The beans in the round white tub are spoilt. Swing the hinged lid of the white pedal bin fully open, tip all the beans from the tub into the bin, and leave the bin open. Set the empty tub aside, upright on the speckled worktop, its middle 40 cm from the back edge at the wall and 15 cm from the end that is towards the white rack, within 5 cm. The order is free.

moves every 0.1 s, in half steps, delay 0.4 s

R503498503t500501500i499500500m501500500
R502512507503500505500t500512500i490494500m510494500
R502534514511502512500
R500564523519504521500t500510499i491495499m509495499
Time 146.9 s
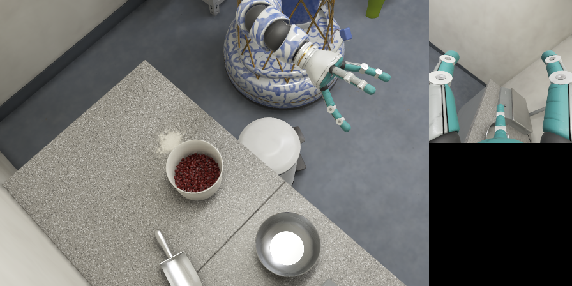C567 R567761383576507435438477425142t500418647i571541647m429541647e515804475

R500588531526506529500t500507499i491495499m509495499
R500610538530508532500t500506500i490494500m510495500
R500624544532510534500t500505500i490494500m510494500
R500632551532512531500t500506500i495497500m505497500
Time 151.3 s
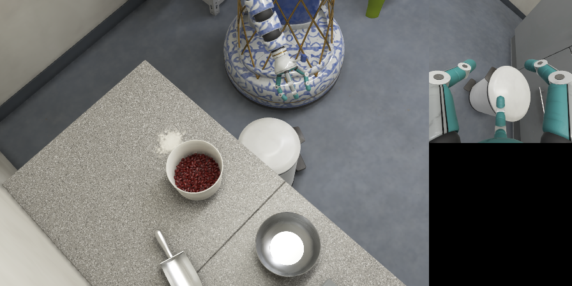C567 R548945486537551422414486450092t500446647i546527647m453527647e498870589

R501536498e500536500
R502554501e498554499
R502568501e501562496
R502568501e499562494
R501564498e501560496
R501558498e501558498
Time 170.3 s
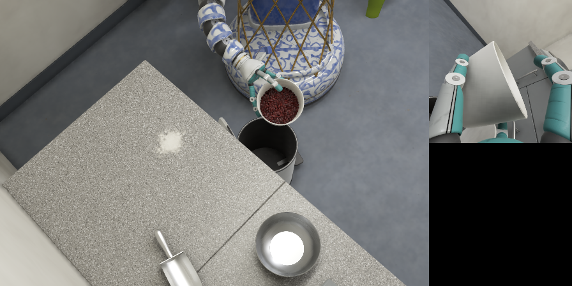C567 R527890457571516431439466429139t500432653i560535647m421552640e478878572

R516644557523502485500
R514642555525504484500
R515630551528504481500
R514618550529502480500
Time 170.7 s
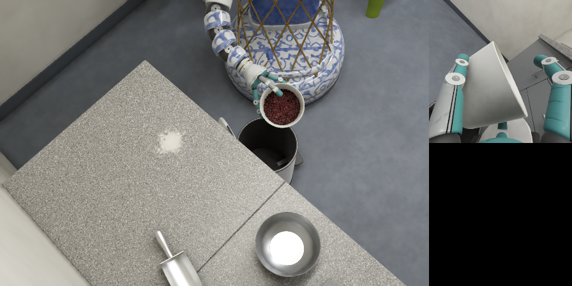C567 R530915466571516432436476427139t500432653i560535647m421552640e487886578

R512598543529502480500
R509574533528502481500
R506548521
hold
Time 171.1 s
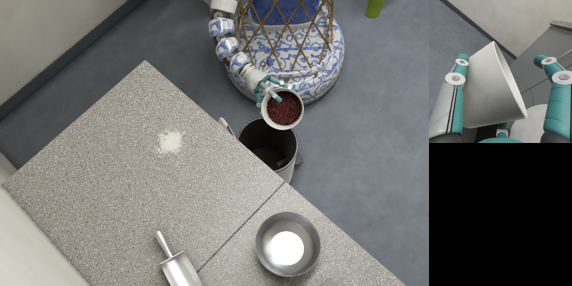C567 R532934473572518432433489426139t500432653i560535647m421552640e490890579

R503508505505498497500
hold
hold
hold
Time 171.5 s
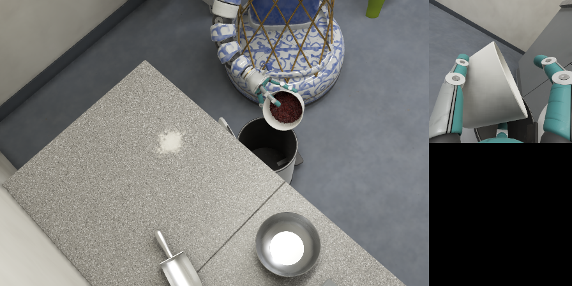C567 R534948479573520434432507427139t500432653i560535647m421552640e491893577

hold
hold
R500500500
R500502500
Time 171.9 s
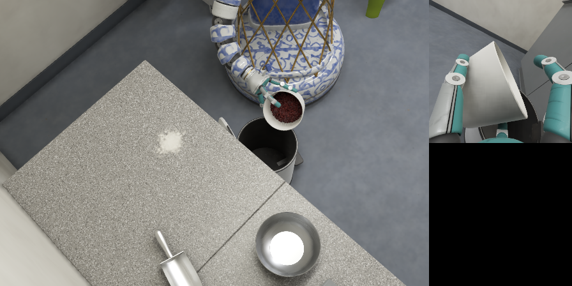C567 R534949480573520435433509427139t500432653i560535647m421553640e491893576

hold
R501500498
hold
hold
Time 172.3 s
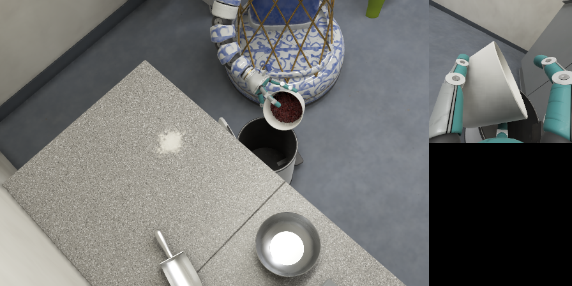C567 R534949480573520435433509427139t500432653i560535647m421553640e491893576

hold
hold
hold
hold
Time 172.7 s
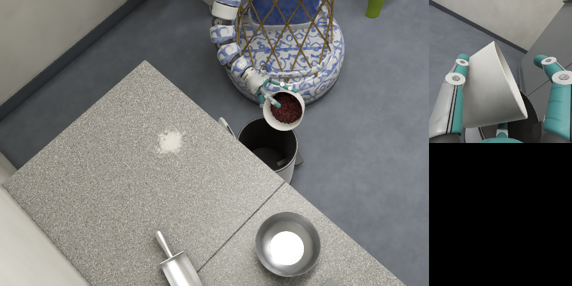C567 R534950479573520435433509427139t500432653i560535647m421553640e490893576

hold
hold
hold
hold
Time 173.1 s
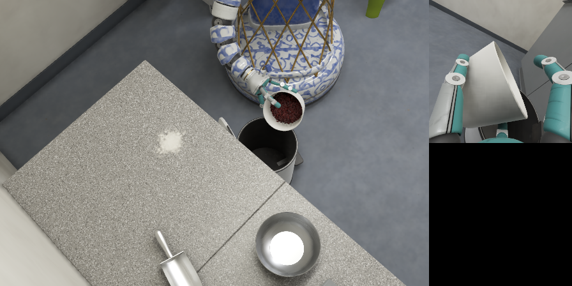C567 R534950479573520435433509427139t500432653i560535647m421553640e490893576

hold
hold
hold
hold
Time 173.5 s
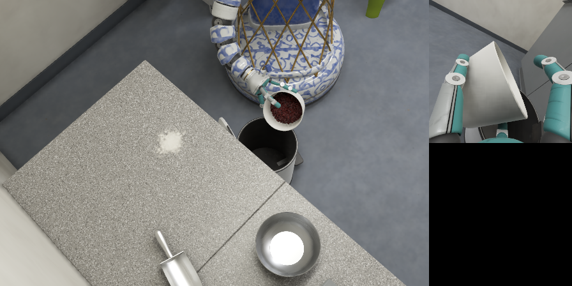C567 R534950479573520435433509427139t500432653i560535647m421553640e490893576

hold
hold
hold
hold
